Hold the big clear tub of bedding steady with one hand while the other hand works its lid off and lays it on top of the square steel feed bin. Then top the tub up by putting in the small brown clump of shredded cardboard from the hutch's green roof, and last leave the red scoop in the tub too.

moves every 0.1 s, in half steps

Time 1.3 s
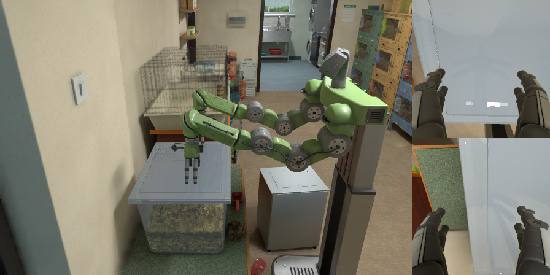C524 R490687660500600500493500400126t518426647i518574647m482574647r482426647e565644655 L483683562500600500507500600126t518574647i518426647m482426647r482574647e557642556

R504498501 L504498501t500499500i500501500m500501500r500499500
R504496494501498502500t500506500i500494500m500494500r500506500 L504496494501498502500t500494500i500506500m500506500r500494500
R504494486499496503500t500512500i500489500m500489500r500511500 L504494486501494502500t500488500i500512500m500512500r500488500
R503490467499492504500t500511500i500489500m500489500r500511500 L503488471503486503500t500489500i500511500m500511500r500488500
R502488451498488507500t500509499i500490499m500490499r500510499 L502482457506478506500t500491500i500511500m500511500r500489500
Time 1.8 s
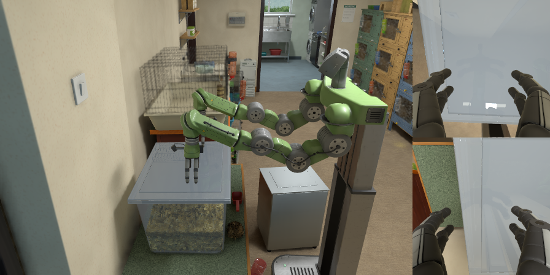C524 R490686656498600499497499400108t518438647i518562647m482562647r482438647e566645653 L482681558498600502501498600108t518562647i518438647m482438647r482561647e557642554

R503482431500484511500t500506500i500489500m500489500r500511500 L503480444509470507500t500494500i500510500m500510500r500490500
R504476416499480515500t500505500i500489500m500489500r500511500 L504478435511466507500t500495500i500504500m500504500r500496500
R508474408500478517500t500505500i500488500m500488500r500512500 L506480432513464506500t500495500i500504500m500504500r500496500
R509476406500476517500t500507500i500489500m500489500r500511500 L507486432513462506500t500500501i500508500m500508500r500492500
R512476409502474518500t500508500i500489500m500489500r500511500 L512492432514462504500t500487501i500528498m500528498r500472498e509508454
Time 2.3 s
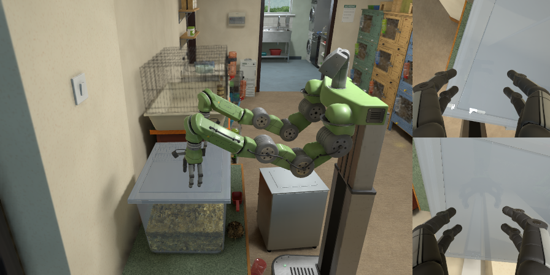C524 R490681633484599498516500401081t518448647i518545647m482545647r482455647e570649643 L482677541490599510470487594090t518555648i518450647m482450647r482550647e559645544

R516478409502474518500t500508500i500488500m500488500r500512500 L514496433516464503500t500499500i500500499m500500499r500501500
R523478411503476520500t500509500i500488500m500488500r500512500 L519502434515464501500t500500499i500492500m500492500r500508500
R530478413504476522500t500509500i500488500m500488500r500512500e515516476 L522508437517464500500e514520455
R534480418506476521500t500509500i500495500m500495500r500505500 L523512441519466500500
R539482420508476523500t500511500i500495500m500495500r500505500 L524516443519466500500
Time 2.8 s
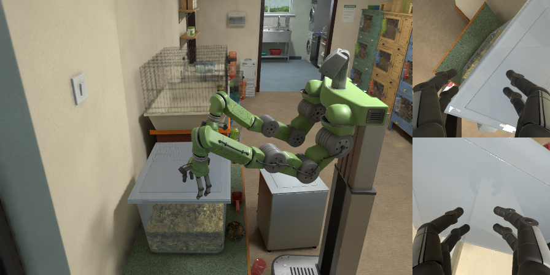C524 R496675610466594497537510407053t518462647i518531647m482531647r482469647e579656632 L487679525485596522442473577090t518553647i518447647m482447647r482552647e564649532

R545484423508476523500t500511500e522518477 L525518446518466498500e518526462
R550484425507474521500t500509498i500484496m500484496r500516496 L527522452516464498500
R555486429509474520500t500502500i500499500m500499500r500501500 L527524456516464498500
R559490432511476519500t500505499i500495499m500495499r500505499 L528526460518466498500
R560494436510474517500t500500501i500506502m500506502r500494502 L530528464518466498500
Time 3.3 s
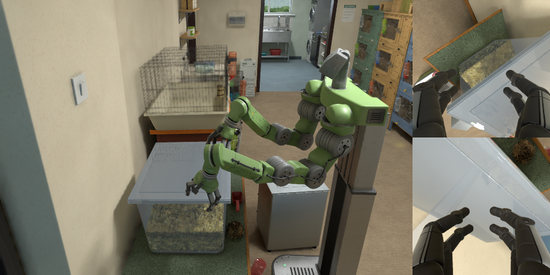C524 R509672591450587495553526419034t518473646i518523646m482523646r482477646e592664624 L493685512478592532421464549090t518553647i518447647m482447647r482553647e570659523

R561498440512474517500r500496501 L531532468516464497500
R562502446514474516500e544538480 L535536473516464497500e513528489
R560506453514474516500i500502500m500502500 L537540478516464497500
R558512460516476515500 L543548483516464497500
R554514468516476515500r500499500 L547554490515464495500
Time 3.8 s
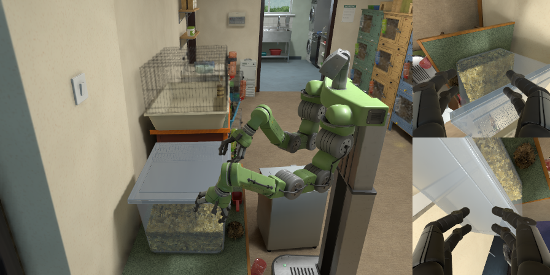C524 R523673577439579493564544438040t518472647i518527647m482527647r482473647e605674620 L502696506469588536409462515090t518553647i518447647m482447647r482553647e580672519

R551518476518478515500 L552560496516466492500
R546520486520478514500 L554564504516466492500
R538522495521480516500 L555566512517466490500
R533522503521482518500 L554566519517466490500
R530524513522484520500 L550564527517468488500
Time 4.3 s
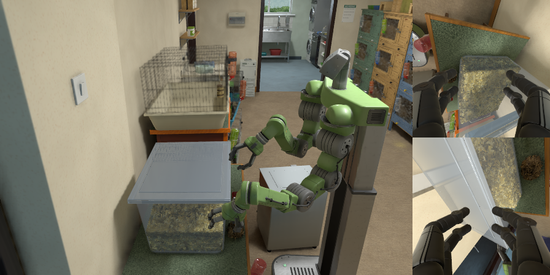C524 R533678575429570495566564460040t518472647i518528647m482528647r482472647e616683622 L515713508464585539407469480090t518553647i518447647m482447647r482553647e593691523

R526524520522486520500 L545562531518468485500
R521526529524488519500 L536556536517468483500
R517526536524490521500 L529550539517470483500
R514526544524492521500 L519544542515470482500
R511526549524494521500 L512538545515470482500
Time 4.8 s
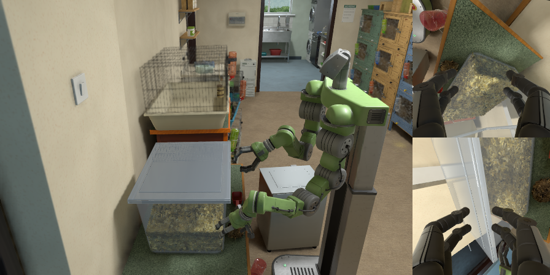C524 R537685584417556500555581482040t518472647i518528647m482528647r482472647e627693632 L522727517465584541414488451090t518553647i518447647m482447647r482553647e603703531

R509526550524496519500 L505532543513470483500
R507524544522498515500 L503524537513474483500
R506520534517498511500 L502516529510480486500
R504514524511500507500 L500508519506486492500
R503506516506500504500 L500504511503492497500
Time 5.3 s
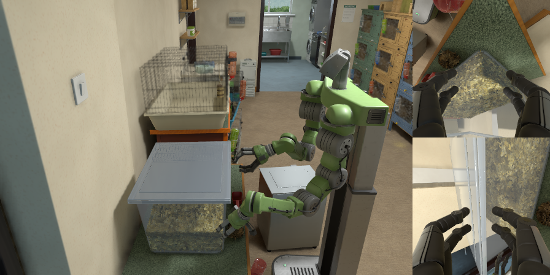C524 R538689592412547506546588496040t518472647i518528647m482528647r482472647e634699642 L523732525467585542423502436090t518553647i518447647m482447647r482553647e605707535

R503502508503500501500
hold
L503498501
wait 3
R503498503 L503496503
hold
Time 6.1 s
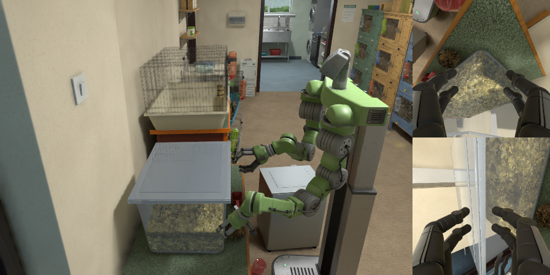C524 R538690593412546507546589497040t518472647i518528647m482528647r482472647e635699642 L523732525467584542424503435090t518553647i518447647m482447647r482553647e606707535

hold
L501498504
R499500503 L500500506
R492504503 L497502510
R482508504 L490508514
R474512505 L484512521
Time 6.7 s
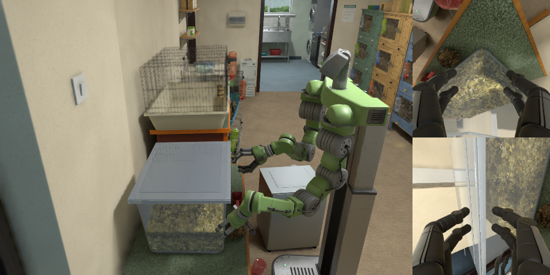C524 R536691593412546507546589497040t518472647i518528647m482528647r482472647e634699642 L521733527467584542424503435090t518553647i518447647m482447647r482553647e605707535

R470514504 L479514524
R470514504 L480514526
R476514504 L485512522
R482508504 L490510519
R491506503 L494504513
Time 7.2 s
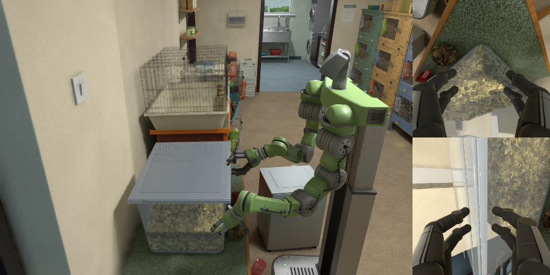C524 R529694594412546507546589497040t518472647i518528647m482528647r482472647e631700640 L516737532467584542424503435090t518553647i518447647m482447647r482553647e603708537

R494502502e497500499 L498502507e494508500
R499500503
L501498502
hold
hold
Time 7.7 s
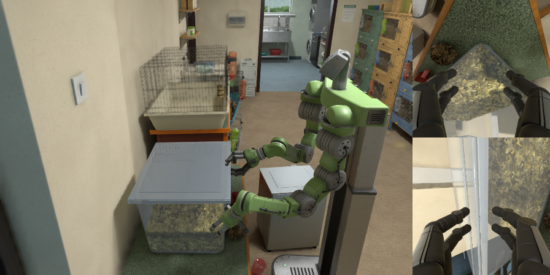C524 R528695594412546507546589497040t518472647i518528647m482528647r482472647e631700640 L516737533467584542424503435090t518553647i518447647m482447647r482553647e603710537

Rt500503500i500497500m500497500r500503500 Lt500496500i500502500m500502500r500498500
Rt500505500i500495500m500495500r500505500 Lt500491500i500508500m500508500r500492500
R503500501t500505500i500495500m500495500r500505500 Lt500488500i500511500m500511500r500489500
Rt500505500i500495500m500495500r500505500 Li500511500m500511500r500489500
Rt500505500i500495500m500495500r500505500 Lt500495500i500505500m500505500r500495500
R501498502t500505500i500495500m500495500r500506500 Lt500497500i500505500m500499500r500501500
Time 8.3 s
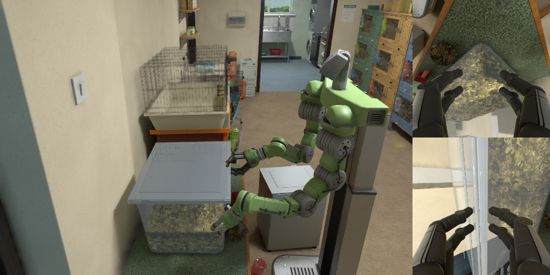C524 R528695594411546507546589497027t518478647i518521647m482521647r482478647e631700640 L516738533467584542424503435066t518540647i518459647m482457647r482544647e603710537

Rt500500499i500495500m500495500r500501500 Lt500497500i500504500m500499500
Rt500503499i500497499m500497499r500503499 Lt500499500m500505500r500495500
Rt500506498i500493497m500493497r500508497 Lt500498499i500505499m500508499r500492499
Lt500496499i500506499m500509499r500490499
Lm500509499
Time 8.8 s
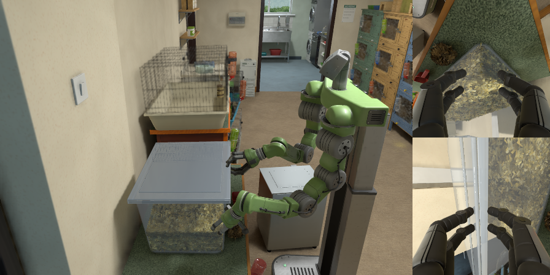C524 R528695594411546507546589497023t518480647i518519646m482519646r482480647e631700640 L516738533467584542424503435054t518536646i518466646m482458647r482543646e603710537

Li500503500
Rr500507498 Lt500502500i500496500m500505500r500494500
Lm500505500r500493500
Lm500506500r500492500
Lm500507500r500491500
Li500500501m500508500r500490500
Lm500509500r500489500
Lm500510500r500488500
Lm500511499r500488499
Lm500512499r500487499
Lr500486499
Lm500513499r500485498
Lm500514499
Lm500514499r500484498
Rt500506498i500492497m500492497r500509497 Lm500515498r500483498
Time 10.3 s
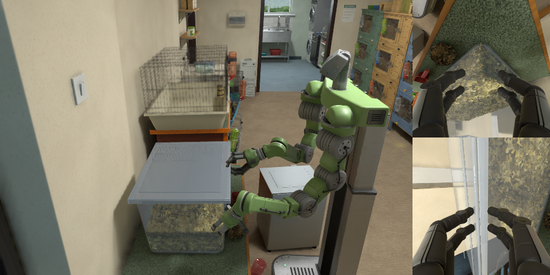C524 R528695594411546507546589497023t518480647i518519646m482519646r482480647e631700640 L516737533467584542424503435058t518537646i518463647m482459647r482541647e603710537

R503496503t500509497i500487496m500487496r500514496 Lm500516498r500483498
R503492503t500510497 Lr500482497
R503484503i500486495m500487495r500514495 Lm500517498
R503474503m500486495 Lm500517497r500481497
R503466503 Lm500518497r500481497
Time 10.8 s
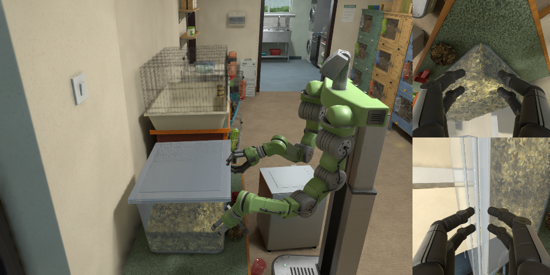C524 R528692594411546507546589497022t518481646i518519646m482519646r482481646e630700639 L516738533467584542424503435058t518537646i518463647m482460647r482540647e603710537

R501464502499500503500
R497462503500500506500 Lm500518497r500480497
R491462503501500508500 Lm500519497r500480496
R479468506502500512500 Lr500479496
R469474507500500513500 Lm500519497
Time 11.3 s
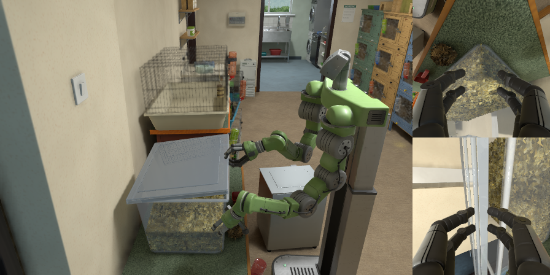C524 R524683594409540507540592497021t518482646i518518646m482518646r482482646e628698637 L516738533467584542424503435058t518537646i518463647m482461647r482539647e603710537

R460484506500500513500 Lm500519496r500479496
R454490508500500513500 Lm500520496
R458498507500500513500 Lr500479496
R464498506501500510500 Lm500520496r500478496
R476498504500500506500
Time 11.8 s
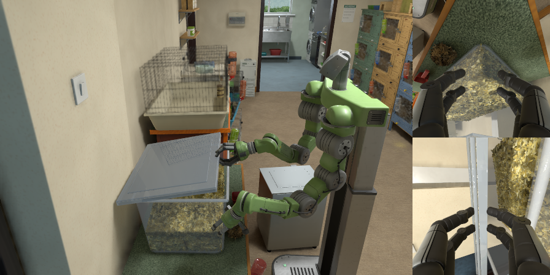C524 R513681595405531507531595498020t518482646i518517645m482517645r482482646e624699635 L516738533467584542424503435058t518537646i518463647m482461646r482539646e603710537

R485498505499500504500 Lm500521496
hold
Ri500489497m500489497 Lr500477496
hold
Lm500522496
hold
Lr500477495
hold
Lm500523496r500476495
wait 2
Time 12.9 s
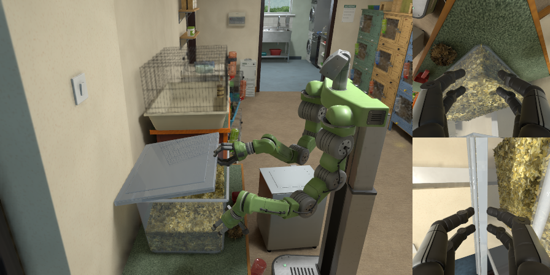C524 R511681595405530507530595498020t518482646i518517646m482517646r482482646e623699635 L516738533467584542424503435058t518537646i518463647m482462647r482538646e603710537

R501496504499500504500t500504498i500494498m500494498r500506498 Li500501499m500507499r500492499
R499496504500500506500t500499500i500499500m500499500r500501500 Lt500496500i500507499m500508499
R493496505501500510500i500501500m500501500r500499500 Li500507499
R489498504500500513500t500499500i500502500m500502500r500499500 Lt500496500m500508499r500492499
R482498504500500513500t500498500i500502500m500502500r500498500
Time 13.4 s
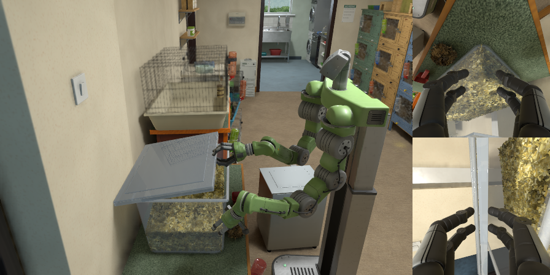C524 R509680595403523507523597498024t518480646i518520646m482520646r482480646e623701635 L516738533467584542424503435047t518533646i518470646m482462646r482539646e603710537

R477500506500500513500t500497500i500502500m500502500r500497500
R473502508501500510500t500497500i500502500m500502500r500497500
R472504506501500508500
R476500504i500501499m500501499
R480502505499500504500i500500499m500500499
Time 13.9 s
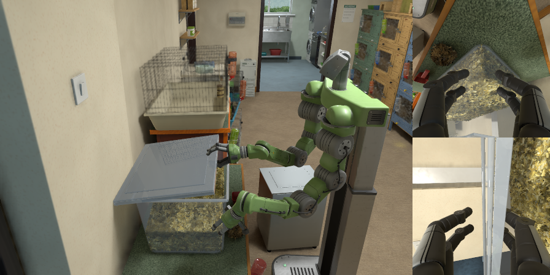C524 R502681596402516508516599499031t518477646i518524646m482524646r482477647e620703634 L516738533467584542424503435046t518532646i518470646m482462646r482539646e603710537

R487500505i500499499m500499499
R493500505
R497498503i500498500m500498500
R499498503501500502500i500498500m500498500
Ri500497500m500497500
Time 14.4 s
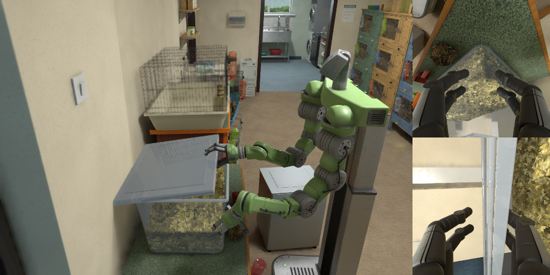C524 R500681596401515508515599499031t518477646i518524646m482524646r482477647e619703634 L516738533467584542424503435046t518532646i518470646m482462646r482539646e603710537

hold
Rt500502500i500501501m500501501r500503500
Rt500505500i500502501m500502501r500505500
hold
Rt500505500r500505500
Rt500505500r500505500
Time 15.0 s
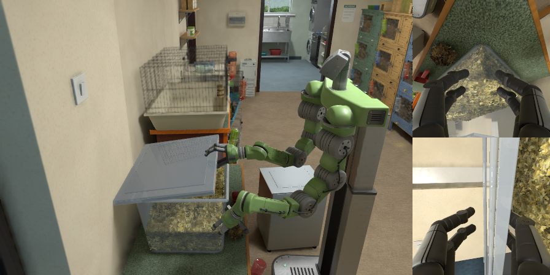C524 R500681596401515508515599499028t518482646i518526647m482526647r482482647e619703634 L516738533467584542424503435046t518532646i518470646m482462646r482539646e603710537

Rt500505500r500505500
Rt500505500r500505500
Rt500505500r500505500
Rt500505500r500505500
Rt500505500r500505500
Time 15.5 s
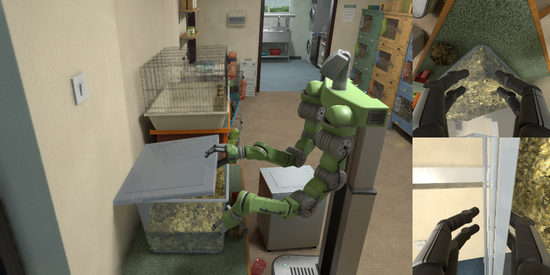C524 R500681596401515508515599499020t518490646i518526647m482526647r482489647e619703634 L516738533467584542424503435046t518532646i518470646m482462646r482539646e603710537

Rt500505500r500505500
Rt500504500r500505500
Rt500506496i500486496m500486496r500511494
Rt500516489i500469487m500469487r500525483
Rt500525481i500456475m500456475r500536470
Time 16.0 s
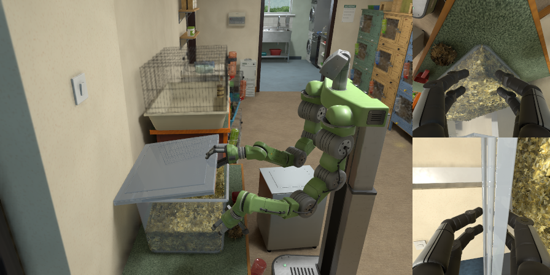C524 R500681596401515508515599499009t518497644i518522646m482521646r482497645e619703634 L516738533467584542424503435046t518532646i518470646m482462646r482539646e603710537

Rt500527480i500456472m500456472r500538467
Ri500456473m500456473r500538468
Rt500526481i500457474m500457474r500537469
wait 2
R505496502499500504500
R508492504500498511500
R511488502500500519500
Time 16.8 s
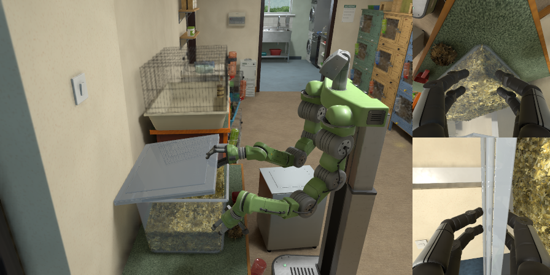C524 R500681596401512507512599499007t518497644i518521645m482521645r482497644e620703634 L516738533467584542424503435046t518532646i518470646m482462646r482539646e603710537

R516484503502500529500
R517478500502500535500
R520472501503500539500
R526464501504500541500t500528480i500459477m500459477r500540467
R530456500502500542500t500530478i500461478m500461478r500541464
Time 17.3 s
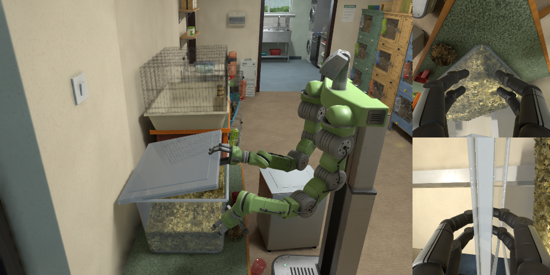C524 R505675596401484507485599502008t518494646i518519643m482519644r482494646e624710637 L516738533467584542424503435046t518532646i518470646m482462646r482539646e603710537

R530450500501500540500
R528450501502500535500
R522464501502500525500
R516476503502500516500
R508486504t500531477i500462479m500461479r500542462
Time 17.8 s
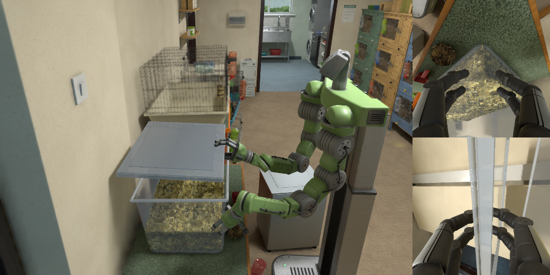C524 R511665595407463507463593503008t518494646i518519643m482519644r482495646e625713637 L516738533467584542424503435046t518532646i518470646m482462646r482539646e603710537

hold
R501494504501500508500
hold
hold
R506492504500502506500 L503496503m500507500
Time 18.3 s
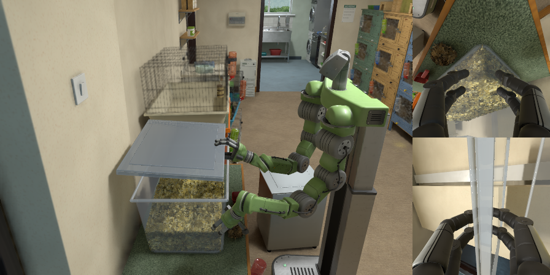C524 R511664595408461506461592503008t518494646i518519643m482519644r482495646e625714637 L516738533467584542424503435046t518532646i518470646m482462646r482539646e603710537

R508486506501502508500 L504494501t500509502i500491502m500498501r500501501
R518468508500504511500i500462480m500462480r500543461 L508492497t500524503i500474503m500482502r500517502
R526452514500506513500 L511490494t500532500i500464500m500471500r500528500
R537430521501510515500 L516488490t500524499i500470499m500474499r500526499
R544414527502512518500 L518488485499498498500t500515498i500483498
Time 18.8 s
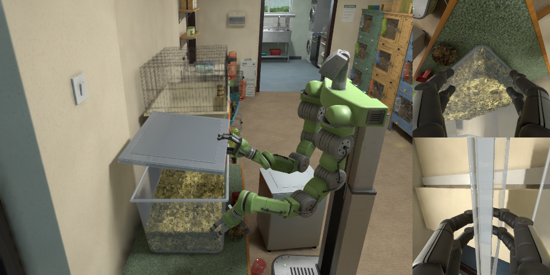C524 R515656598411457510457590505008t518494646i518519643m482519644r482495646e626713637 L517736532467584542424503435110t518563648i518437648m482437648r482563648e604709537

R548404534502516518500 L522488484501494497500t500507499
R551400537502516518500 L522488484501492497500
R552398539502518518500t500532476i500462481r500543460 L522486486501490496500t500500499
R550398539502518518500 L522488490500486494500t500499500
R550398539502518518500 L523488498498482494500
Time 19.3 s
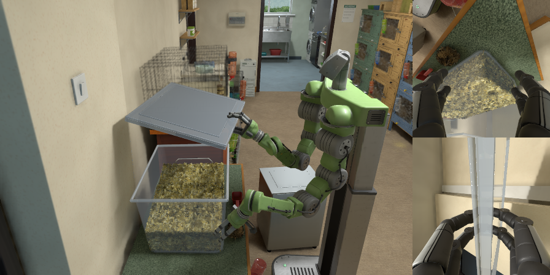C524 R528631607418446522448584514008t518495646i518519644m482519644r482495646e625709636 L523733527466585540430506429122t518569647i518431647m482432647r482569647e606709536

R553400541503518516500 L525488504498480494500
R553400541505520513500 L527490510495476493500
R552400543505522513500e486468484 L526490512495474493500
R552402545505522513500 L524488515493474492500e521506518
R552404545504522511500t500532475m500462481r500543458 L522488515491474493500
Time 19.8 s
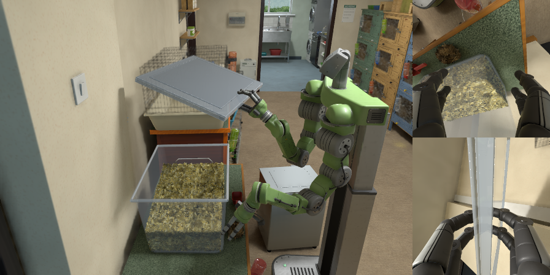C524 R541605618428439534445580526008t518495645i518519644m482519644r482495646e622701632 L528731529464589529448506415122t518569647i518431647m482432647r482569647e613710541

R553408547504524511500 L522488515491476493500
R554406551503526509500 L521486512492478494500
R556412556505528509500 L518490508492480494500
R559416559505528507500 L513490508494482496500
R561422565503532508500 L510492505496486495500
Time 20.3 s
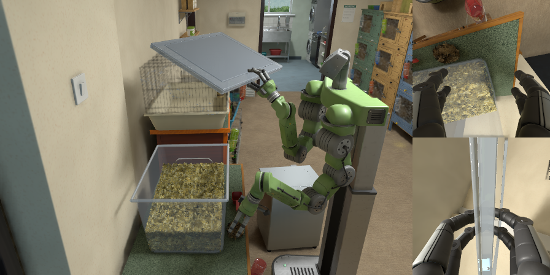C524 R554582632440436549450577540008t518495645i518519644m482519644r482495645e616691625 L533728531464592515466502406122t518569647i518431647m482432647r482569647e617711545

R563428569502534506500 L508494504497490497500
R563434571502536506500 L507496502497494499500
R565442575503536503500e476468492 L505496502497496499500
R566450578503538503500e471472497
R567456582503540503500i500462482m500462481r500543458e469476503
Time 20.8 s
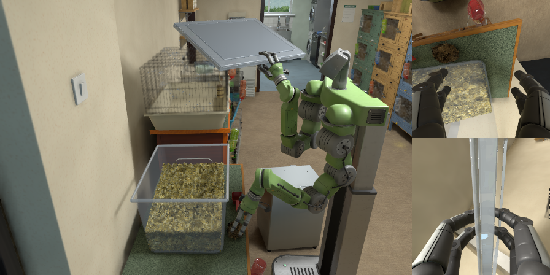C524 R571567651459436565465577554008t518495645i518519644m482519644r482495645e610681622 L534728531465593511471501404122t518569647i518431647m482432647r482569647e617710545

R567464582501540504500e467480508
R568470584501540504500e466482518 L502498499
R568476584503540503500e464486530
R569480586503540503500e466490542
R571486587503540503500e474496558
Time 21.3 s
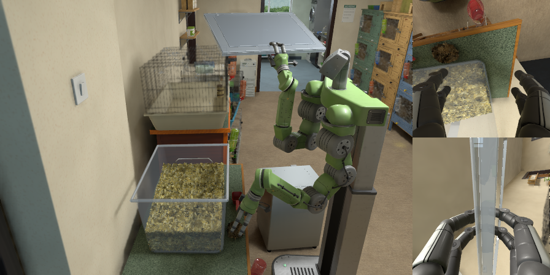C524 R588560674486437576486578562008t518495645i518519644m482519644r482495645e601676627 L534728531465593511471501404122t518569647i518431647m482432647r482569647e617711545

R574494588503540503500e472502570
R574506588503538503500e474514582 Le497500499
R571518587503536501500
R564534583502534499500
R557544575500530500500
